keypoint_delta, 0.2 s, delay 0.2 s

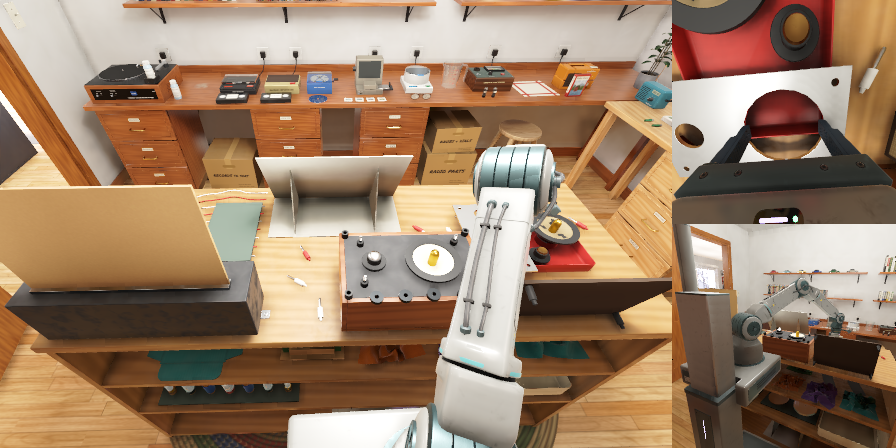R 464 687 616, 0 100 1, 2 1 -100, 96. Base. Head -3 45. Camera 738, 0 70 71, 100 0 0

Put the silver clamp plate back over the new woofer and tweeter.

R480407489484501506517500494 B500500500
